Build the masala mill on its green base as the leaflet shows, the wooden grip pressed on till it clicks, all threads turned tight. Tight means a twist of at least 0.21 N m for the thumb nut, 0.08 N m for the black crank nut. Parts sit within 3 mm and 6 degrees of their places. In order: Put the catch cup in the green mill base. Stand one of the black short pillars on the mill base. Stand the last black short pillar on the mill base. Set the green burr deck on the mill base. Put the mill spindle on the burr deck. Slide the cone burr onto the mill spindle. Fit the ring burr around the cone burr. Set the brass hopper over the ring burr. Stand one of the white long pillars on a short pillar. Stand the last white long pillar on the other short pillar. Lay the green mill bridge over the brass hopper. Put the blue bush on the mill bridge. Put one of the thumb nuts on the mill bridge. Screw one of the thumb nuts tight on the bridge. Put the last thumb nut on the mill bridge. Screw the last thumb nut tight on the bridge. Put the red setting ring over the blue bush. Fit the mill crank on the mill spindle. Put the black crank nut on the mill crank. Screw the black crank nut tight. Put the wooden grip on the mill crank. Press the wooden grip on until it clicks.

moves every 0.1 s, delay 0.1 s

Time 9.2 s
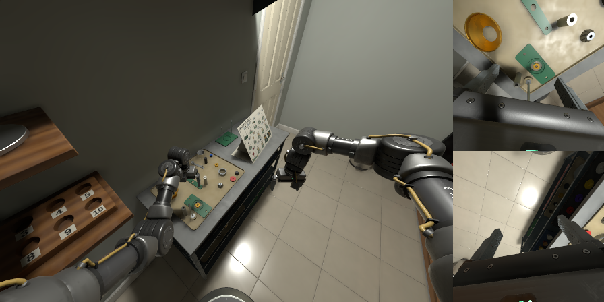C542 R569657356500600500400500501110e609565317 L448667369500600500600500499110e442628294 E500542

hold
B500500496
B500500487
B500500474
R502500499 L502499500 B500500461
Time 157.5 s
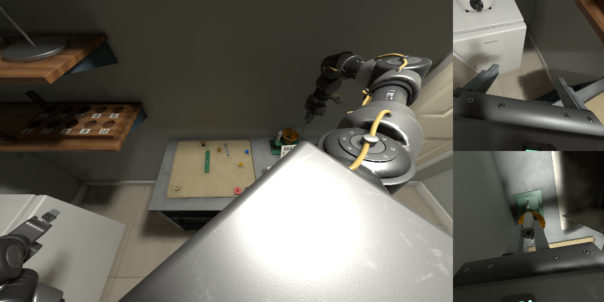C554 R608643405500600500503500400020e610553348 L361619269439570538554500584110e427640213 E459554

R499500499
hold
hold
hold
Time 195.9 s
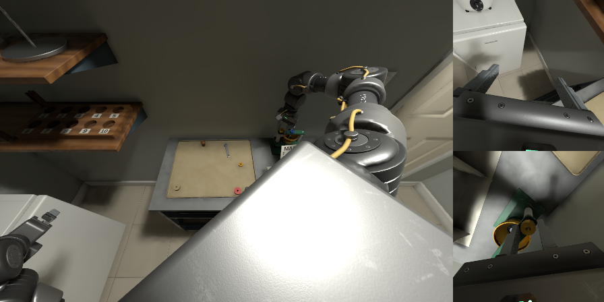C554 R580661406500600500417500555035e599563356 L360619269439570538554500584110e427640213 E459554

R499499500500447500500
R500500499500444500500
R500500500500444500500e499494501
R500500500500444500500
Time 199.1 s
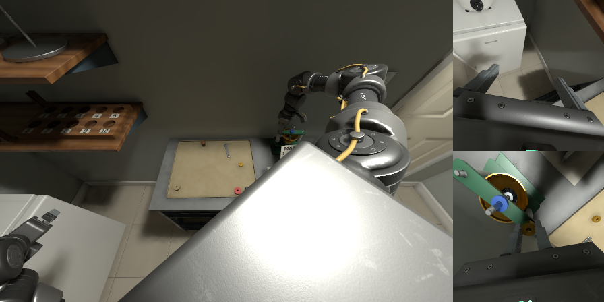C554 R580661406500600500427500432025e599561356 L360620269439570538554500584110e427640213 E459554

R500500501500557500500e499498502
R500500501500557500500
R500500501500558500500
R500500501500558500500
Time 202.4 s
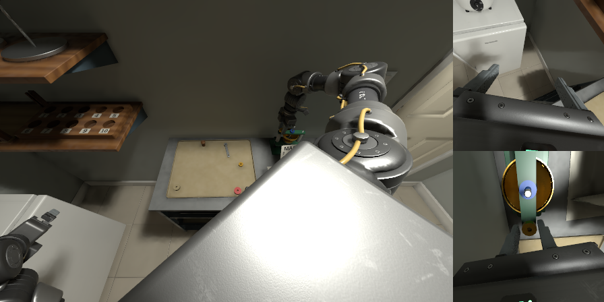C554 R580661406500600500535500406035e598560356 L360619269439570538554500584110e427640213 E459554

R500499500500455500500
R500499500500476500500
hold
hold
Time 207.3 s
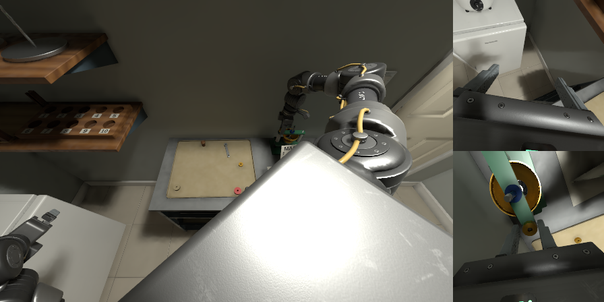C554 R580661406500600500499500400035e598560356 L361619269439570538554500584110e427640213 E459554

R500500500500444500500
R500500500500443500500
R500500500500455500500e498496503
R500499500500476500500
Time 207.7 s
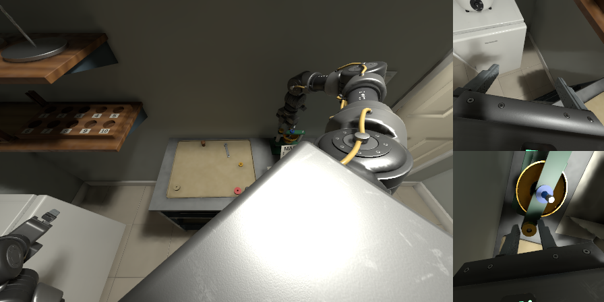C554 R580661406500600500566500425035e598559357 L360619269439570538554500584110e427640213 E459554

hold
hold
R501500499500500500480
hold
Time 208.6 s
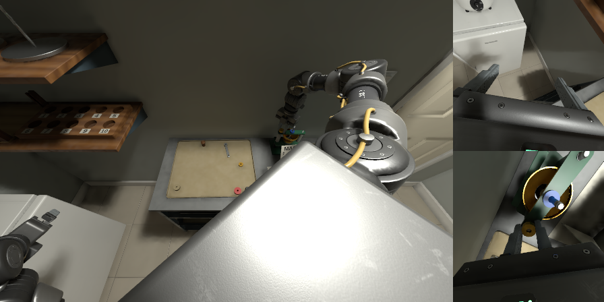C554 R580661406500600500571500429025e598559357 L360619269439570538554500584110e427640213 E459554

R500500500500532500500
R500500500500549500500
R500500500500556500500
R499500501500556500500
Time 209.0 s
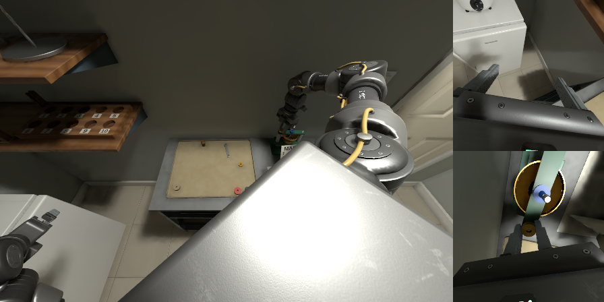C554 R580661406500600500531500405025e598560357 L360619269439570538554500584110e427640213 E459554

R499500501500556500500
R499500502500557500500
R499500502500557500500
R499500503500557500500
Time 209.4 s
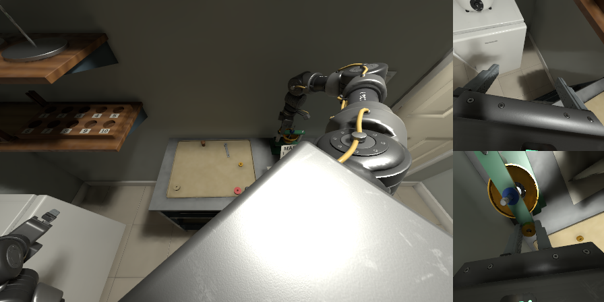C553 R580661406500600500456500410025e599561356 L360619269439569538554500584110e427640214 E459554

R500500504500557500500e498499501
R500500504500557500500
R500500504500556500500
R501500505501557500500
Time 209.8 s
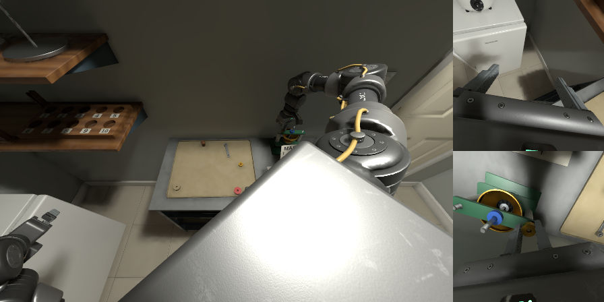C553 R580661406500600499406500466025e599561357 L361619269439569538554500584110e427641214 E459554

R501500505501557500500
R502500505501558499500
R503500504501557499500
R503500504501545499500
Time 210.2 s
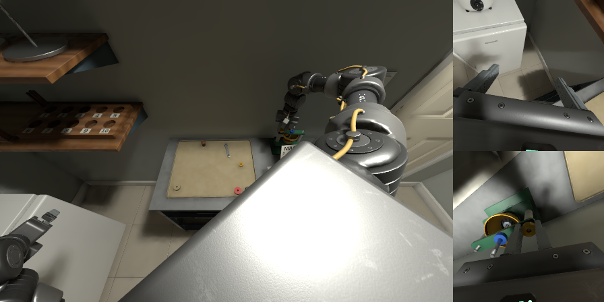C553 R580661406500600499409500541025e599563356 L361620269439570538554500584110e427640213 E459554

R504500504501525499500
hold
hold
hold
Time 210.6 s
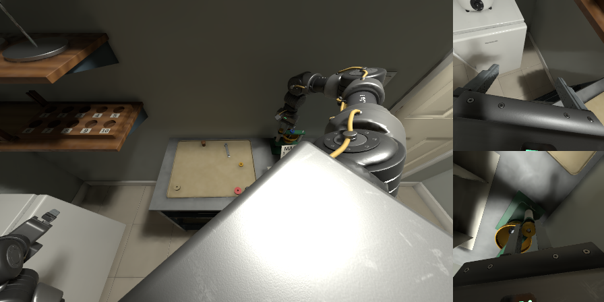C553 R579661406499600500426500567025e599563356 L361620269439570538554500584110e427640214 E459554

R504500503500500499510
hold
hold
hold
R500500500500489500500
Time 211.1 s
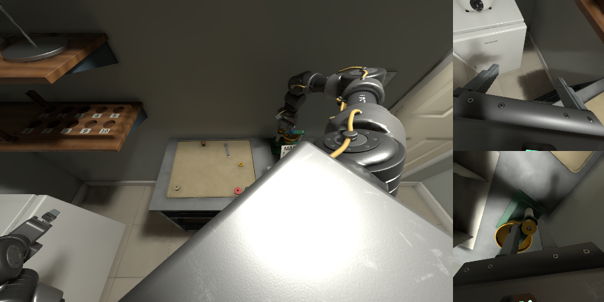C554 R580661406500600499426500567035e599563356 L360619269439570538554500584110e426640213 E459554

R500499500501468500500
R500499500501452500500
R500500500500444500500
R500500500500444500500e499496502
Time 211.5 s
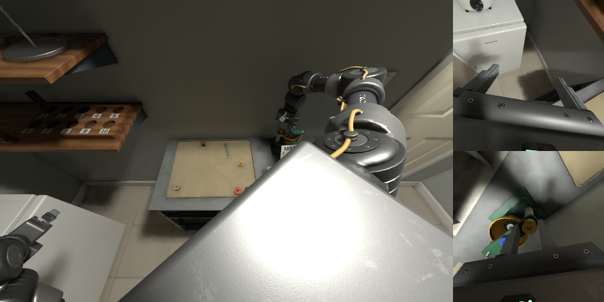C554 R580661406500600500404500528035e599563356 L361620269439570538554500584110e427640213 E459554

R500500500500444500500
R500500500500444500500
R501500500500443499500
R500499500500444500500
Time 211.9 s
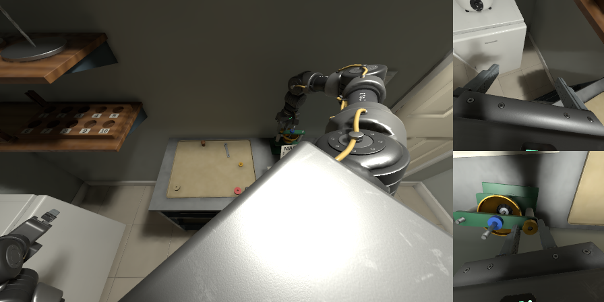C554 R580661406500600500412500453035e598561356 L360619269439570538554500584110e427640213 E459554

R500499500500443500500
R501500500500443500500
R501500500500444500500e499495501
R500500500500444500500
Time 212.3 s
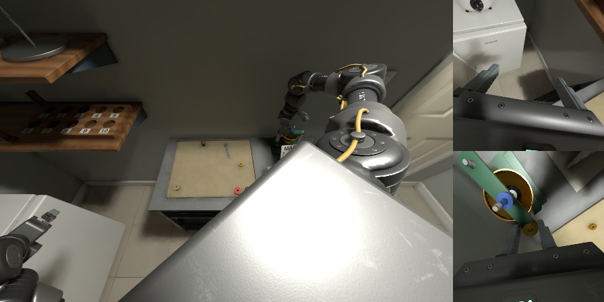C554 R580661406500600500470500405035e598560357 L360619269439570538554500584110e427640213 E459554

R499499500500444500500
R500500500500444500500
R500500500500444500500
R500500500500455500500
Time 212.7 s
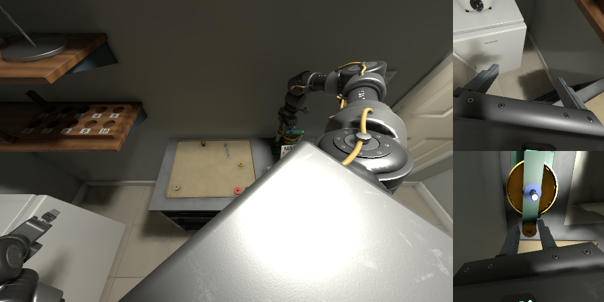C554 R581661406500600500544500410035e598560357 L361619269439570538554500584110e427640213 E459554

R500500500500475500500
hold
hold
R500499500500500500480
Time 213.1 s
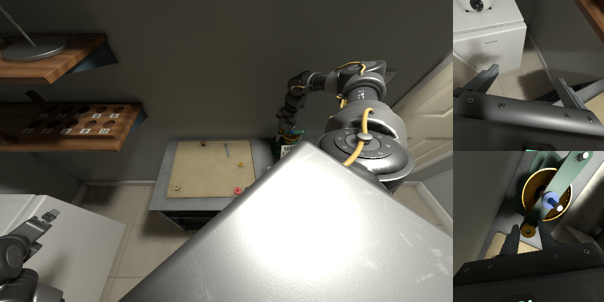C554 R581661406500600500570500428035e598560357 L360619269439570538554500584110e427640213 E459554

hold
hold
hold
hold
hold
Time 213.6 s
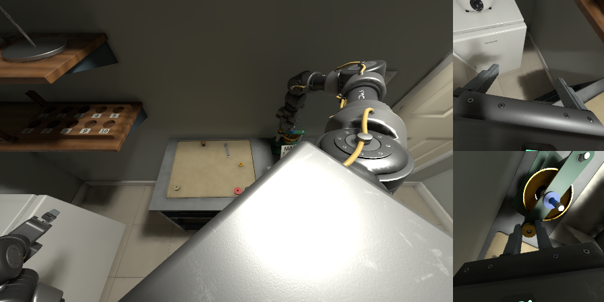C554 R581661407500600500570500429026e598559357 L361619269439570538554500584110e427640213 E459554

R501500499500512500500
R501500499500532500500
R500500499500549500500
R500500499500556500500
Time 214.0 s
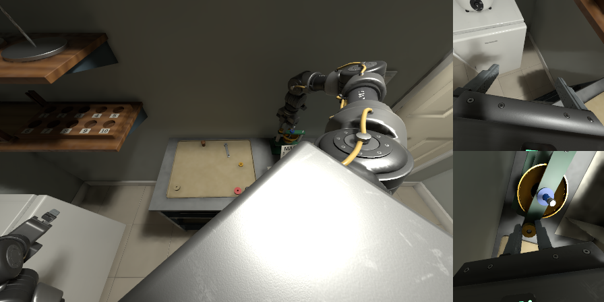C554 R581661406500600500540500408026e598560357 L361619269439570538554500584110e427640213 E459554

R500500500500557500500e500500500
R500500501500556500500
R500500502500557500500
R500500503500557500500
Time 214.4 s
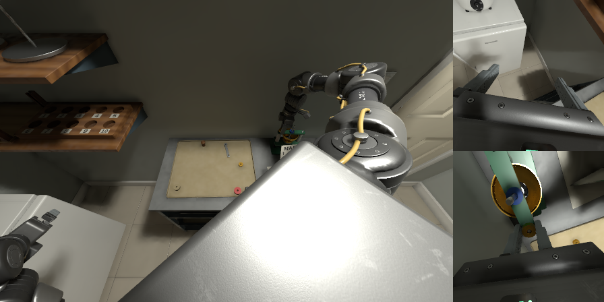C553 R581661406500600500465500406026e599561357 L361620269439569538554500584110e427641214 E459554

R500500504501557500500
R501500504501557499500
R501500505501557499500
R502500505501556499500
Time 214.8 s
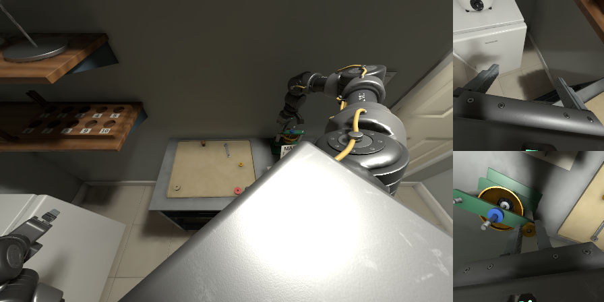C553 R580661406500600499410499457025e599562357 L361620269439570538554500584110e427641214 E459554

R503501505501557499500
R503501505501557499500e500500500
R504501505501557499500e500499500
R505500504501557499500
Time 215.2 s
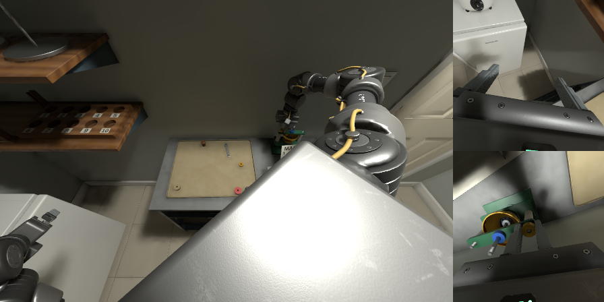C553 R580661406499600499405499533025e599562357 L361620269439570538554500584110e427640214 E459554

R506500504501546499500
R507500504501525499500
hold
R507500503500502498500
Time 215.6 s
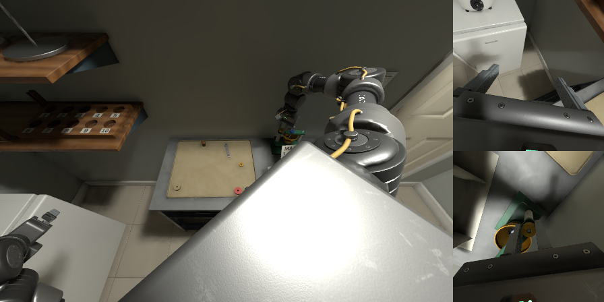C553 R580661406499600499426499567025e599563356 L361620269439570538554500584110e427640213 E459554

hold
hold
R508500503501500499510
R508500502501500499509
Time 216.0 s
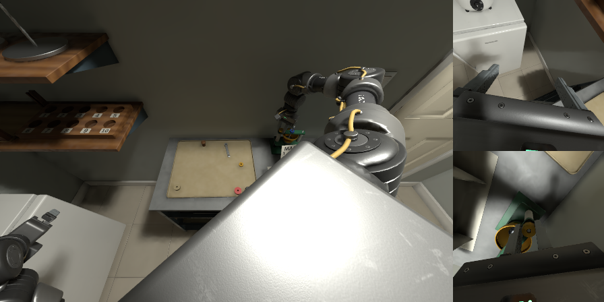C554 R581661406499600500427500568035e599563356 L361620269439570538554500584110e427640213 E459554

hold
hold
R501500499500496499500
R501500499500478499500
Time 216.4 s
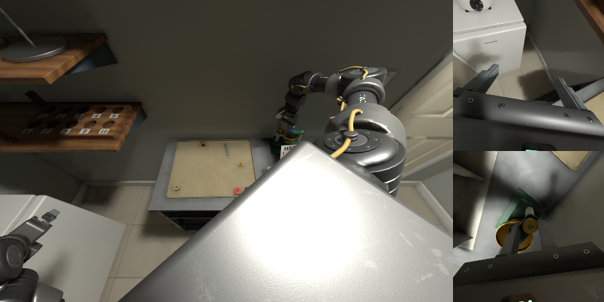C554 R581661406499600500426499567035e599563356 L361619269439570538554500584110e427640213 E459554

R500500499500458499500
R501500499500446499500
R501500499500443499500
R502500499499443500500
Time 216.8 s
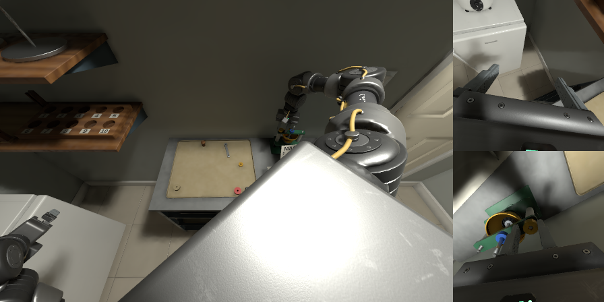C554 R580661407500600501401500510035e599562356 L360619269439570538554500584110e427640213 E459554

R502500498499443500500
R502500499500443499500e499496502
R502500499500443499500
R502500500500443500500
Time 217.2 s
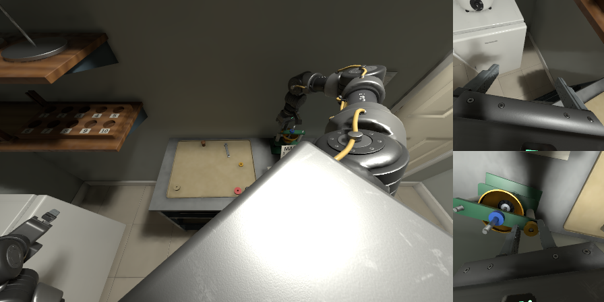C554 R581661406500600500428500430034e598561356 L361619269439570538554500584110e427640213 E459554

R502500500500444500500
R501499500500444500500
R500499499500444500500
R499500499500444500500
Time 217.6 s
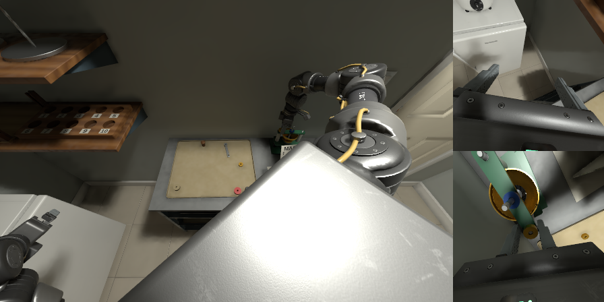C554 R581661406500600500487500401034e598561356 L360619269439570538554500584110e427640213 E459554

R500500500500444500500
R500500500500443500500e498494502
R500499500500446500500
R500500499500465500500
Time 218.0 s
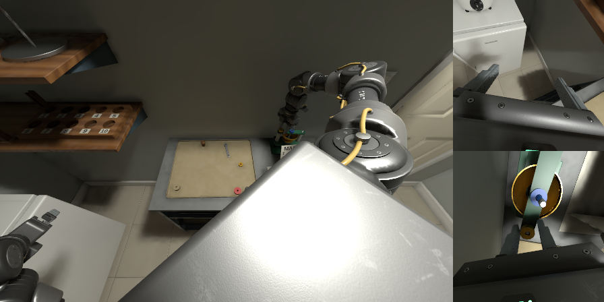C554 R581661407500600500559500419035e598559357 L360619269439570538554501584110e427640213 E459554

R500500498500485500500
hold
R501499498500500500481
hold
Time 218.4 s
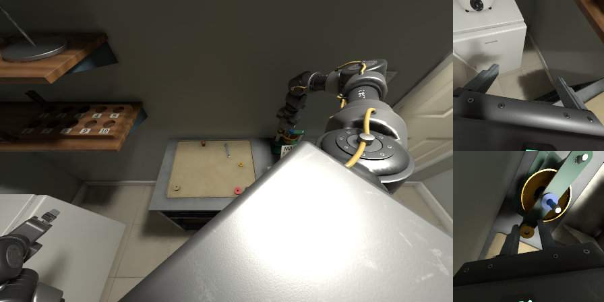C554 R581661407499600501570501428034e598559357 L360619269439570538554500584110e427640213 E459554

hold
hold
R504500496499505499500
R504500496499522499500
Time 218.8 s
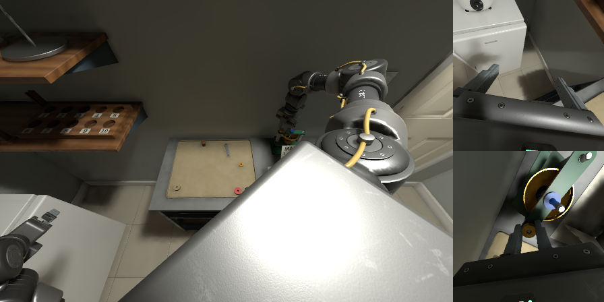C554 R581661407499600501569501427025e598559357 L361619269439570538554500584110e427640213 E459554

R504500496499542499500
R504500496499554499500
R504500497499557499500
R504500498499558500500
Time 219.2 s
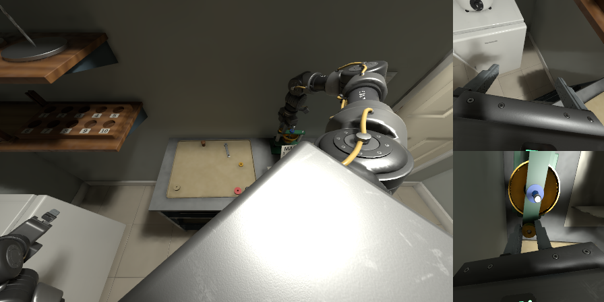C554 R581661407500600501513501401025e599560356 L361619269439570538554500584110e427640213 E459554

R504500499499559500500
R504500500499558499500
R504500501499558499500
R504500502500558499500
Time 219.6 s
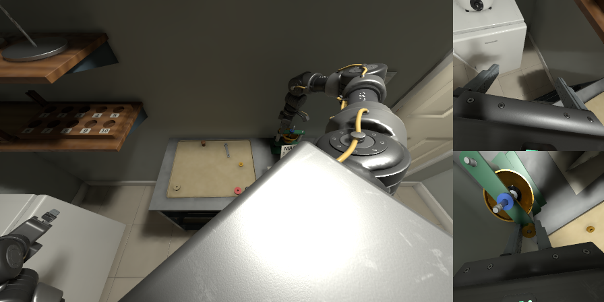C553 R581661406500600500440500420025e599561357 L361620269439570538554500584110e427640214 E459554

R505500502500559499500
R506500503500559499500e499498500
R506500503500558499500
R507500502500558499500
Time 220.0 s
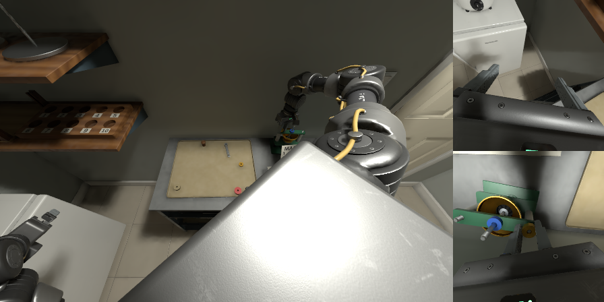C553 R580661406500600499401500483025e599562357 L361620269439570538554500584110e427640213 E459554

R508500502500559499500
R509500501500560499500
R510500501500556499500
R510500501500538498500
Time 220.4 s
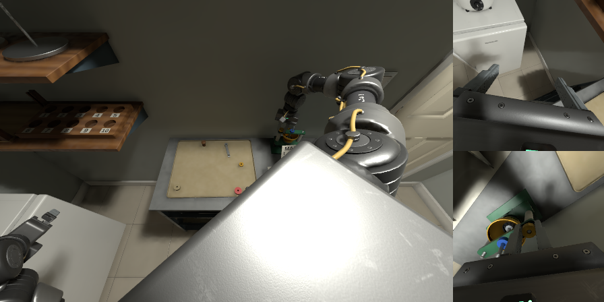C554 R580661406499600499417499556025e599563356 L361620269439570538554500584110e428640213 E459554

R512501500500518498500 L503499501
R512501500
hold
L503498500
